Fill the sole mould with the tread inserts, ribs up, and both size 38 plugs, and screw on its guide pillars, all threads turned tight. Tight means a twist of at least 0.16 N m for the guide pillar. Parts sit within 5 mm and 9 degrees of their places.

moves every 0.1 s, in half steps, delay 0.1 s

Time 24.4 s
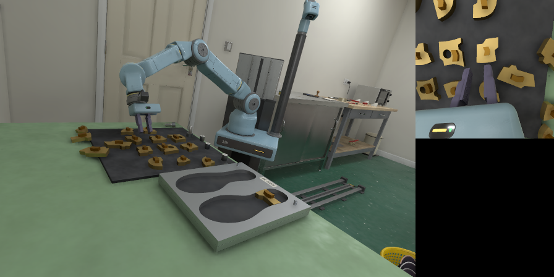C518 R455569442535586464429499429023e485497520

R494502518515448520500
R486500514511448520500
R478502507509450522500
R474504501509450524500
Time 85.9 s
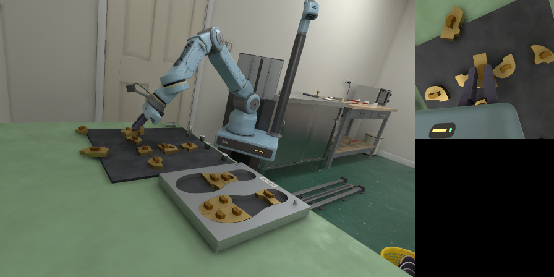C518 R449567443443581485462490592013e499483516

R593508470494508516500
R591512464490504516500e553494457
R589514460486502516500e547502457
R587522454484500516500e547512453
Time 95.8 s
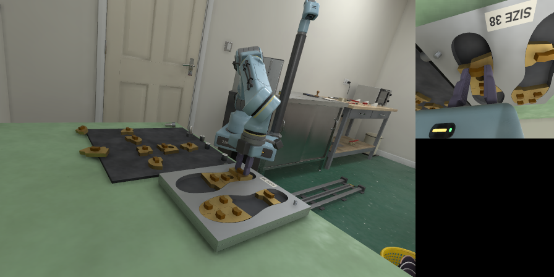C518 R539576405499600500557500418025e538497481

R500508500
R500508500
R500508502
hold
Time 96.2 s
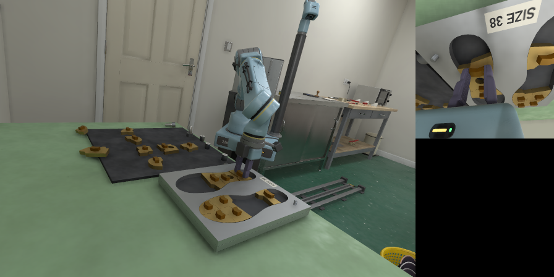C518 R539578405499600500557500418025e538497481

hold
hold
R500502500500500500510
R500502500500500500507
hold
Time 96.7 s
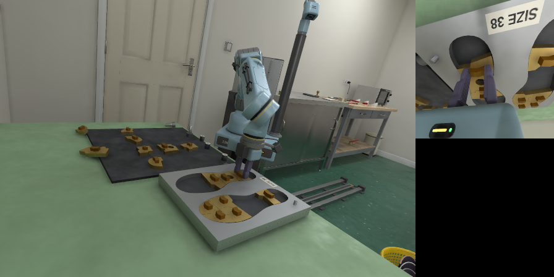C518 R539579405499600500557500418026e538497481

hold
R500500498
hold
R502492498
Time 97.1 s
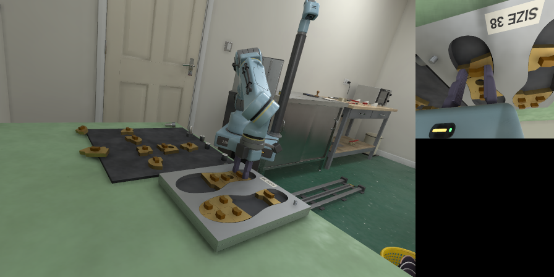C518 R539579405499600500557500418033e538498481

R502478498
R482466506
R447464519498498502500
R417470530496498504494e455468533
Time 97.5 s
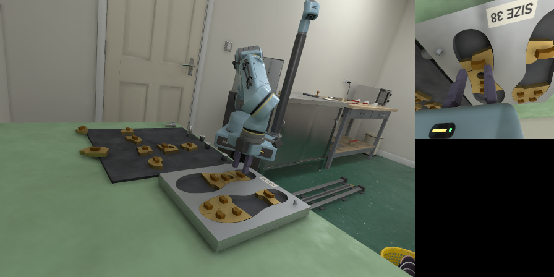C518 R537574406499600500557500418033e538496482

R405480533496498506500e449472535
R401488533496498506500e451478535
R401492535496498504500e453482533
R401494535498498504500e453488531
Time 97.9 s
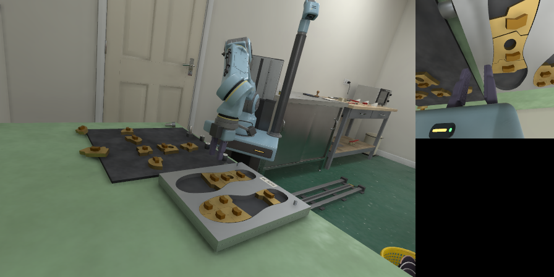C518 R516570413495600496558500419027e528490489

R399496535498498506500
R401500533496498506500
R401500535496498506500
R401500535496498504500
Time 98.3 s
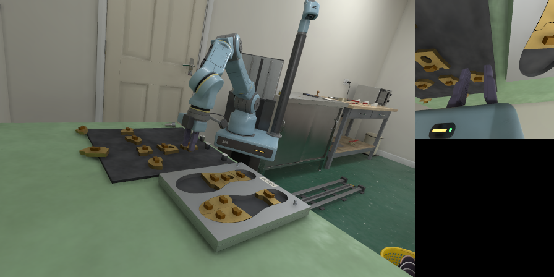C518 R497569420492600494560500420027e518488496

R401502535496498504500
R399506535496500506500
R401508533496498506500e451514527
R413510530e455518525
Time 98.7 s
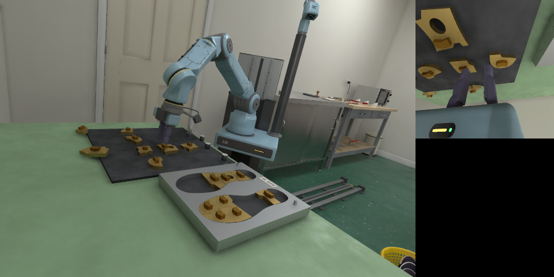C518 R473570428488599491561500421027e509488502

R435512522498500502500e468516515
R468510511498500504500e484508508
hold
R498502502500500500500
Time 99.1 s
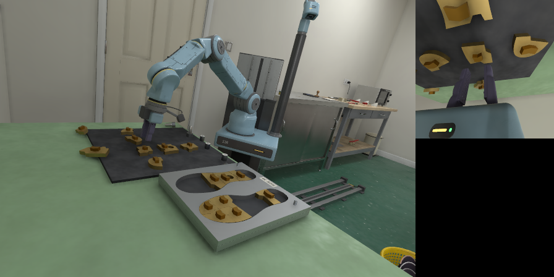C518 R461572432486598489562500421027e501491506

hold
hold
R500518500
R500536500
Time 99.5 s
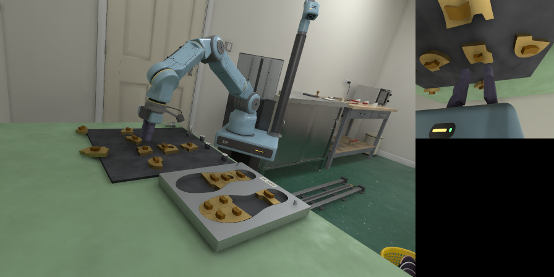C518 R461572432486598489562500421027e501491506

R500538500
R500526500500500502500
R498516502
R498508502
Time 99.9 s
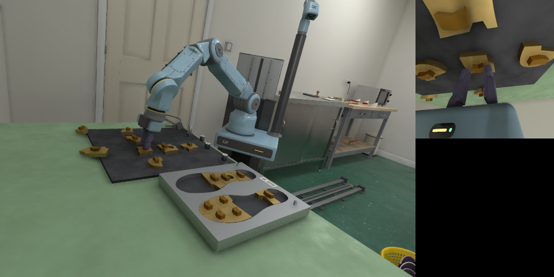C518 R461579433486598489562500421027e500494504

R498502502
hold
R500502500500500500473
hold
R500500500
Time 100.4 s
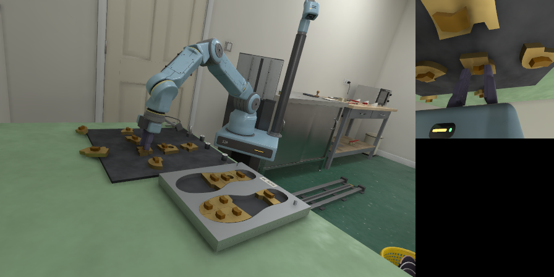C518 R460580433486598489562500421026e500495504

hold
hold
hold
hold
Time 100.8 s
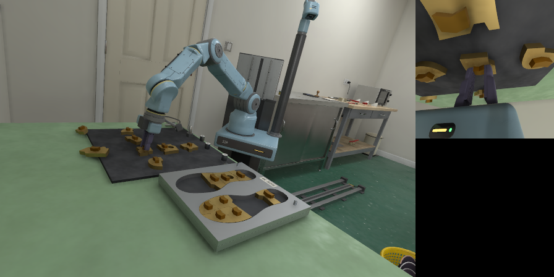C518 R460580433486598489562500421017e500495504

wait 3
R500498500
hold
hold
R500484500
R506468496
R529458475500502500500
R555458449
